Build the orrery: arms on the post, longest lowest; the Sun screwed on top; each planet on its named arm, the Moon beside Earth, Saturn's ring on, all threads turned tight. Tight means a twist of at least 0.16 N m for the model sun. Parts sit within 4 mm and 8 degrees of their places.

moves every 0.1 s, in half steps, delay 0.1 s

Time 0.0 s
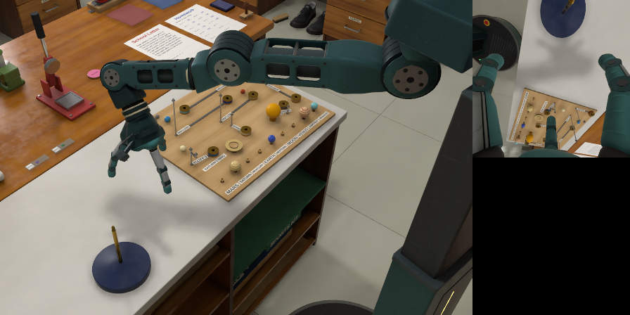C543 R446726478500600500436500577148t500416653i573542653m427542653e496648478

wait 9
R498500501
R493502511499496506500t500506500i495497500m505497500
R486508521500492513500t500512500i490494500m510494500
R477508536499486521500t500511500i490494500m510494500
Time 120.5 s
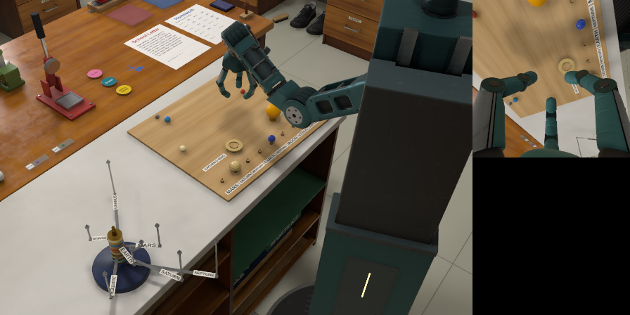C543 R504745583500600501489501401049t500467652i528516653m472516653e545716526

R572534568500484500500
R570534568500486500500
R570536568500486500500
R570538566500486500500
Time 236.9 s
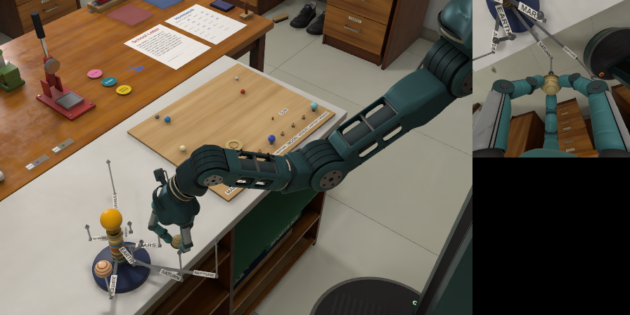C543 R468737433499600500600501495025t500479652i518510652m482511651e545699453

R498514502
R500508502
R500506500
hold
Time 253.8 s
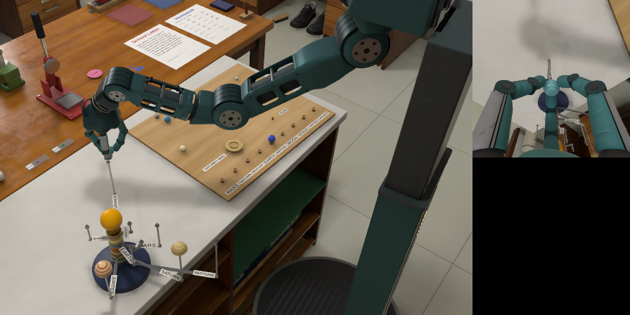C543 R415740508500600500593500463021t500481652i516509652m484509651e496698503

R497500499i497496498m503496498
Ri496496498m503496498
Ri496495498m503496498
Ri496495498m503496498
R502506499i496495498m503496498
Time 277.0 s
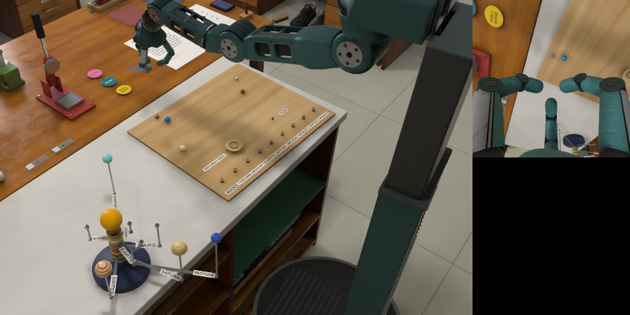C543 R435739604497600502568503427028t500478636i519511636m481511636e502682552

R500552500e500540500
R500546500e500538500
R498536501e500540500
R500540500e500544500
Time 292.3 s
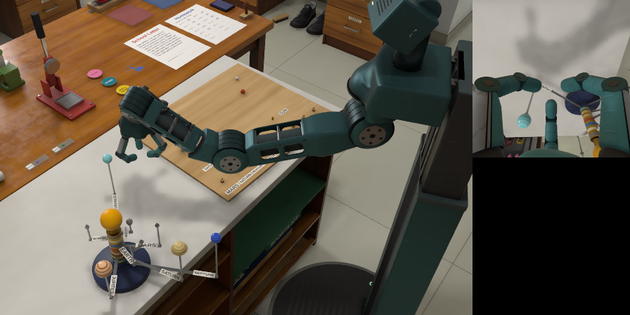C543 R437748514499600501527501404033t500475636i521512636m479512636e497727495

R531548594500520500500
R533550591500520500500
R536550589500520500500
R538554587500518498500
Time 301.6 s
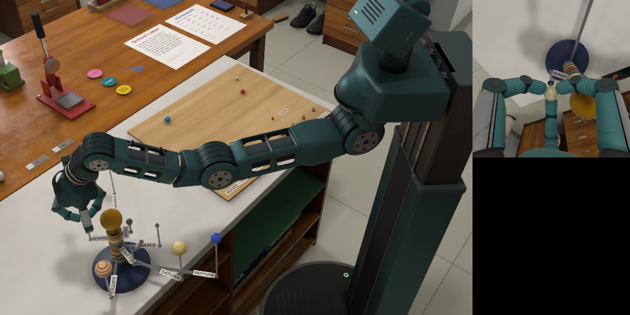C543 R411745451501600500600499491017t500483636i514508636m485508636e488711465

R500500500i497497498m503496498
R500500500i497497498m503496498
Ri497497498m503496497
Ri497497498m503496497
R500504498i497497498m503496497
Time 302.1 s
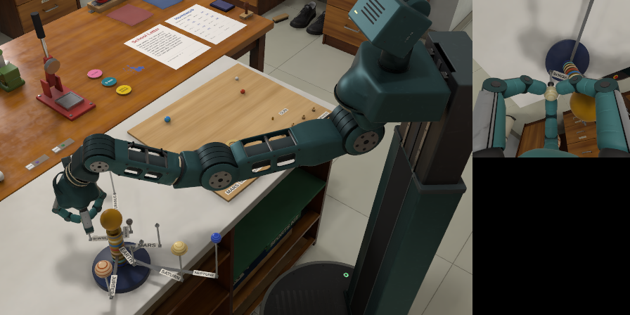C543 R411745451500600500600500491017t500483636i514508636m485508636e488712465

R500506498i497496498m503496498
R500506498i497496498m503496498
Ri497496498m503496498
Ri497496498m503496498
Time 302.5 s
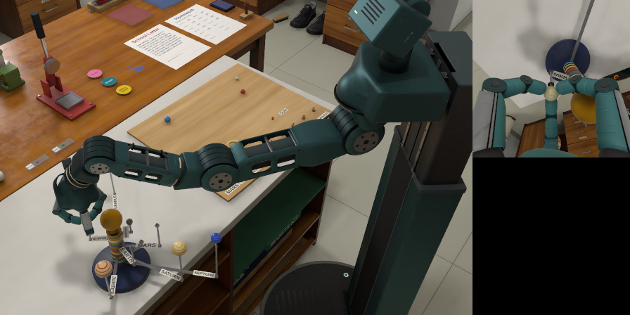C543 R411746451500600500600500491017t500483636i514508636m485508636e488713465

Ri497496498m503496498
Ri497496498m503496498
Ri497496498m503496498
Ri497496498m503496498
R500502500i497496498m503496498
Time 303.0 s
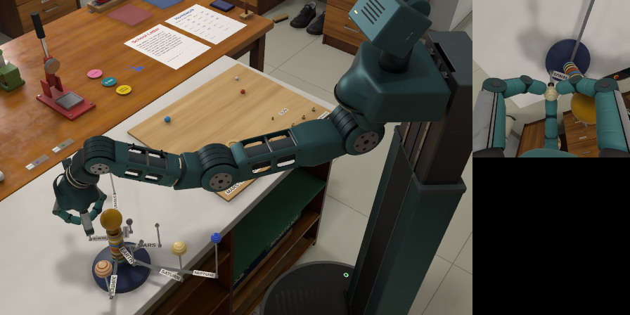C543 R411746451500600500600500491017t500483636i514508637m485508636e488713465

R500504502i497496497m503496497
R500506502i497496497m503496497
R500506500i497496497m503496497
R500506500i498496498m503496498
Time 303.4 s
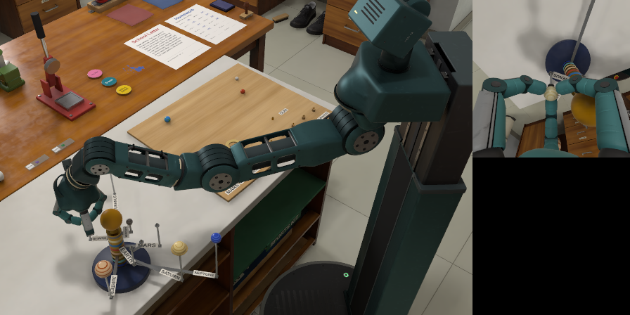C543 R411747451500600500600500491017t500483636i514508636m485508636e488713465

R500506500i498496498m503496498
R500508500i498496498m503496498
Ri497496498m503496498
R500502500i497496498m503496498
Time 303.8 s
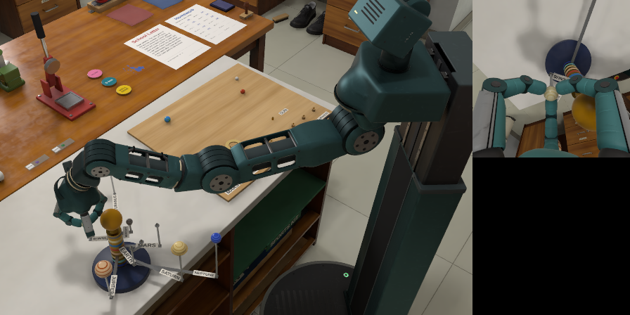C543 R411749451501600500600500491017t500483636i514508636m485508636e488714465

Ri497496498m503496498
Ri497496498m503496498
Ri497496498m503496498
Rt500502499i499498499m502498499
Rt500501500i500499500m500499500
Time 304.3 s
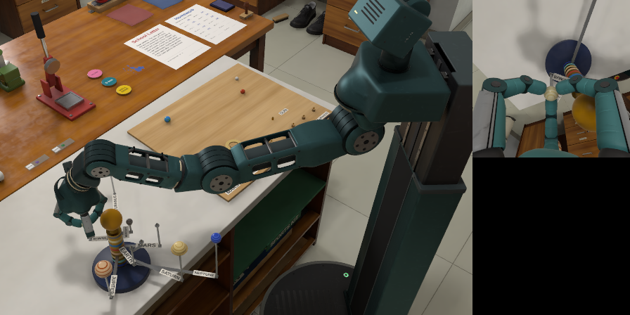C543 R411749451500600500600500491017t500483636i514508636m485508636e488715465

Rt500499500i501500500m499500500
Rt500498500i501501500m499501500
Rt500497499i502501499m498501499
Rt500497500i502501500m498501500
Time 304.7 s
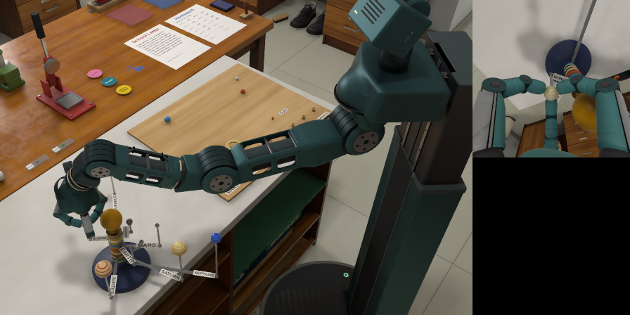C543 R411749451500600500600500491020t500482636i515509637m484509637e488715465

Rt500497500i503502500m497502500
hold
hold
hold
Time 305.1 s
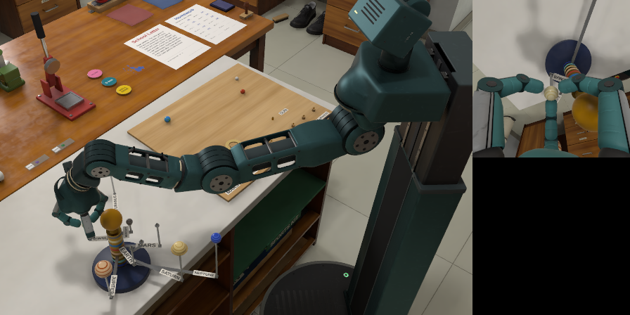C543 R411749451500600500600500491027t500478636i518511637m481511637e488715465

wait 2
R500482500t500497501i503502500m498501500
R500462500
R500446500i502501500m498501500
R500442500t500499500
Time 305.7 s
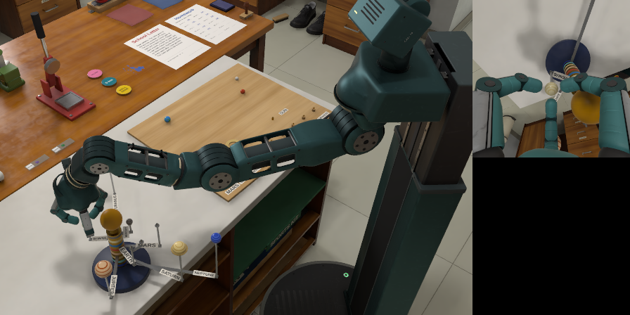C543 R411745451500600500600500491031t500476637i521512637m480512637e488712465

R500448500
R502458500
R500478500
R500492500
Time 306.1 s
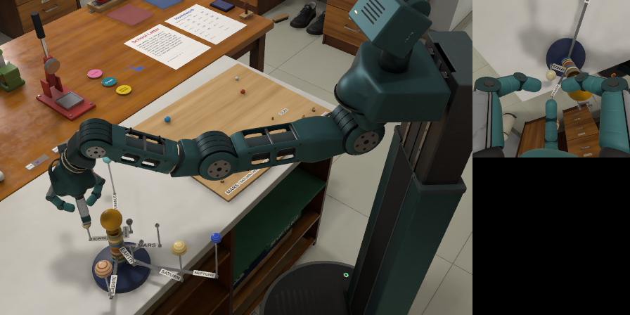C543 R411734451500600500600500491033t500475637i521512637m479512637e487703465

R500500500
hold
B500500499
B496500492
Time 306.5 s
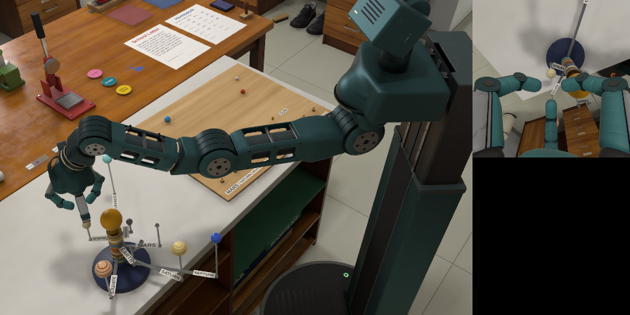C543 R411733451500600500600500491033t500475637i521512637m479512637e487702465

B488500480
B479501464
R505494505 B471501448
B465502437
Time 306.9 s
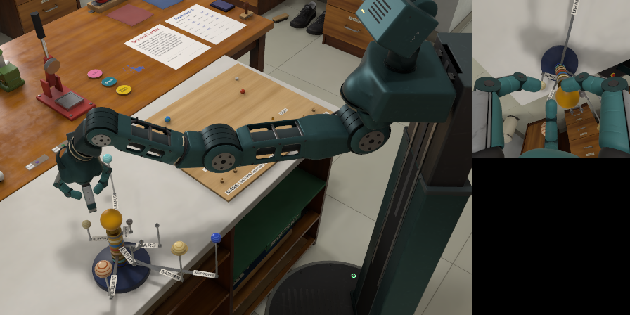C543 R415734463501600500599499484033t500475637i521512637m479512637e491702470

B461503429
R502500500 B458503424
R500500500 B457504424
B458504426
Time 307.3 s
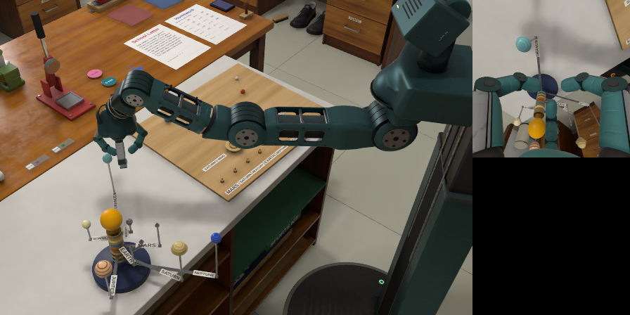C543 R431733499501600500593499464033t500475637i521512637m479512637e506702490

B460503431
B465503441
R497502496 B471502451
B479502464
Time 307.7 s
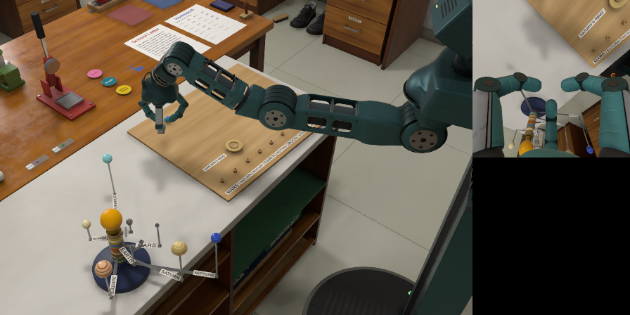C543 R454733530500600500584500446033t500475637i521512637m479512637e525702506

R495504497 B487501479
R495502497 B496501491
B508501495
R496502499 B523501487
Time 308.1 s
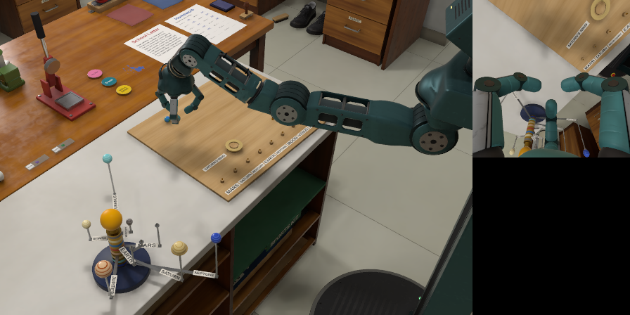C543 R460733537500600500581500442033t500475637i521512637m479512637e533702511

B537500475
R494508508 B548499465
R497506509 B556499462
B560499461
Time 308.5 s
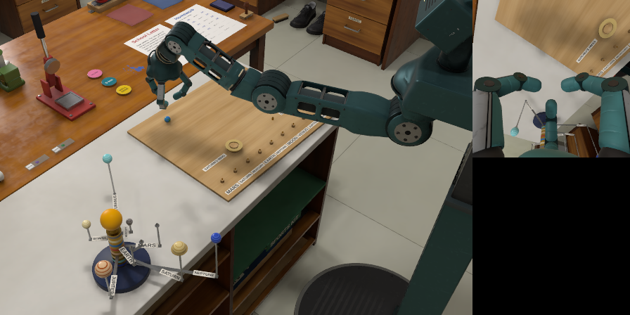C543 R450733558500600500577500436033t500475637i521512637m479512637e522702523

B559498461
B553498463
B544499470
B532499479
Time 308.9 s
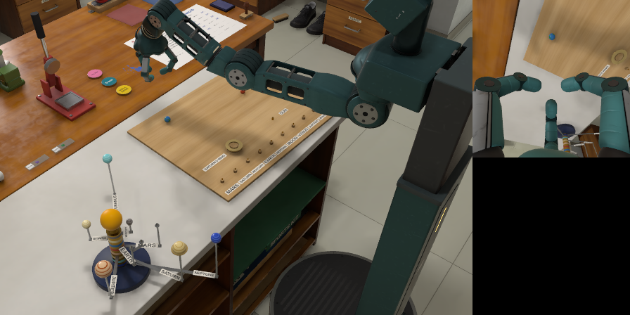C543 R438734589501600500570499428033t500475637i521512637m479512637e506702548

B517500487
R503494494
R505494493
hold
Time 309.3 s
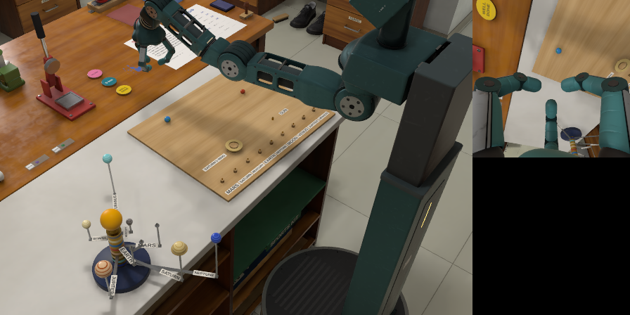C543 R436733599501600500567499426033t500475637i521512637m479512637e502702558

hold
R496504502500500500500
R498502501
hold
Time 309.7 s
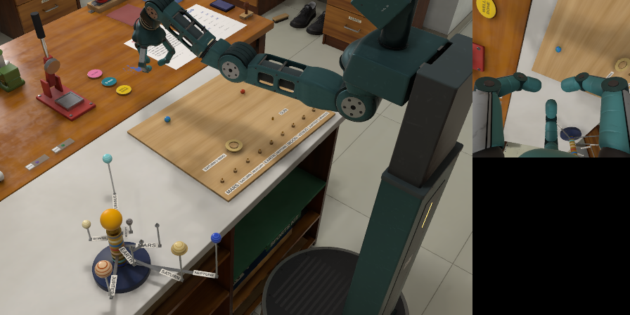C543 R436733598500600500568500426033t500475637i521512637m479512637e502702557

hold
hold
hold
R504518503
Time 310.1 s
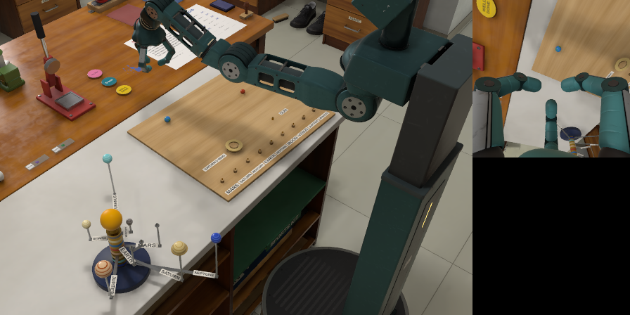C543 R436733597500600500568500426033t500475637i521512637m479512637e501702557

R510538502
R515564503500502500500
R517582507
R519596506500502500500
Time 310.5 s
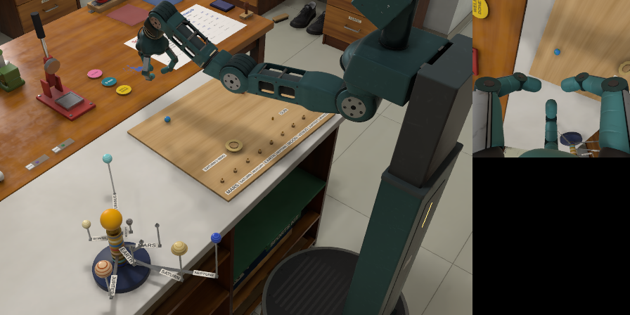C543 R438743598500600500567500426033t500475637i521512637m479512637e502712557

R518598504500504500500
R516596505
R514590504
R511582503
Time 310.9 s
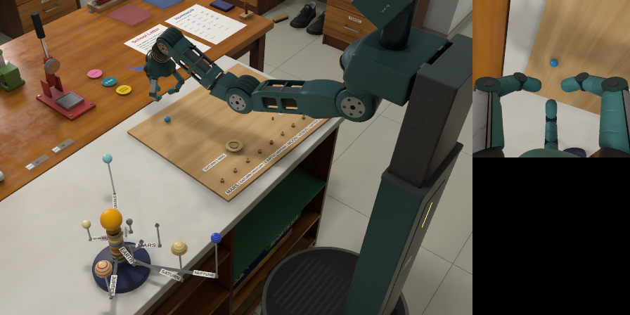C543 R442764599500600500566500425033t500475637i521512637m479512637e507729557

R508572502500502500500
R505560502
R502548499
R500534500
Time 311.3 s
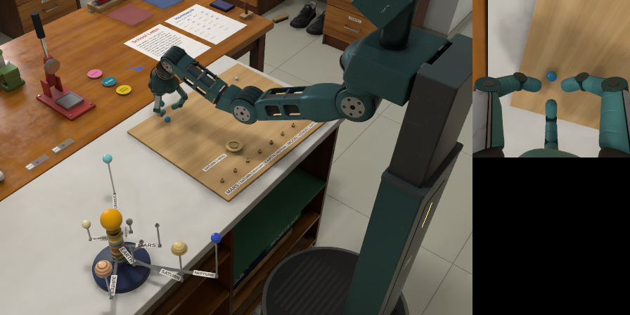C543 R443779600500600500565500424033t500475637i521512637m479512637e510738555

R500522500
R500512500
hold
hold
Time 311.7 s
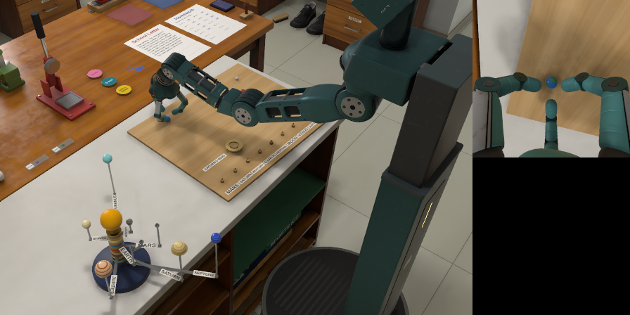C543 R443783600500600500565500424033t500475637i521512637m479512637e511740555

hold
R500510500
R502522499
R502530499
R500528500
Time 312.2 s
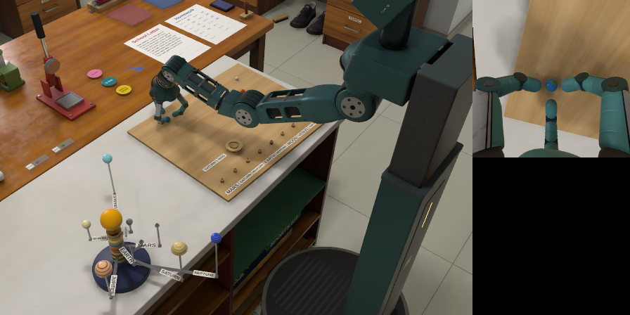C543 R444786599500600500565500424033t500475637i521512637m479512637e512741555

R500522500
R500514500
R500506500
hold
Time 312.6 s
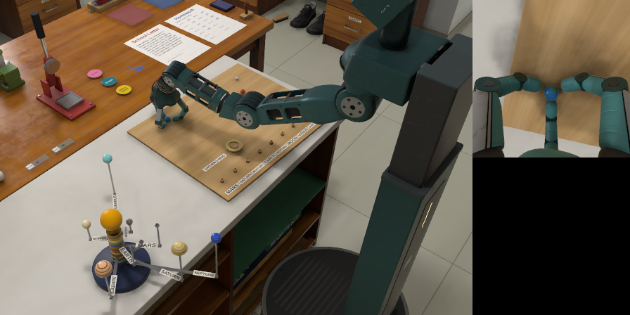C543 R443790600500600500565500424033t500475637i521512637m479512637e512742554

hold
Rt500505500i495497500m505497500
hold
Rt500505500
Rt500504500i495497500m505497500
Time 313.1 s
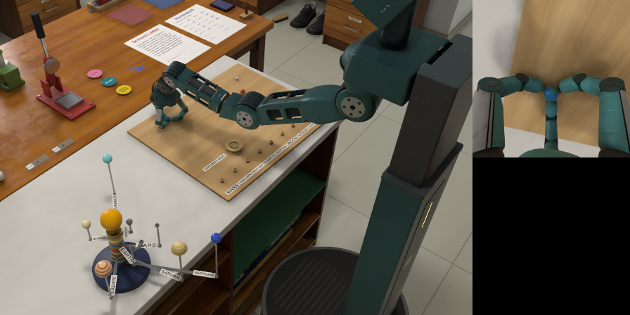C543 R444791599500600500565500424026t500479637i518510637m482511637e512742554

Rt500503500i495497500m505497500
Rt500503500i495497500m505497500
Rt500500499i498499498m502499498
Rt500502497i496497495m504497495
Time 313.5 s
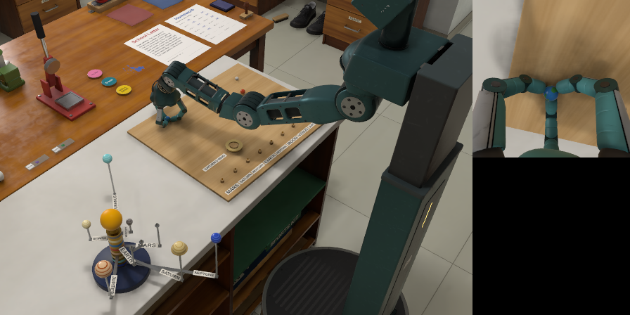C543 R444790599500600500565500424018t500482637i515509638m485509638e512742554

hold
Ri496498497m504498497
Rt500502499
hold
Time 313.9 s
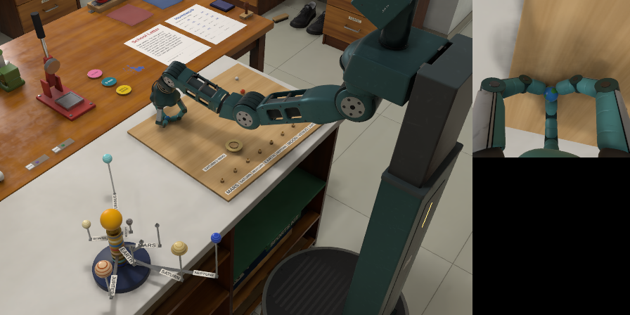C543 R443791600500600500565500424018t500482635i514508636m486508636e512742554

hold
R499480498500498500500
R500458491
R497442465501494502500
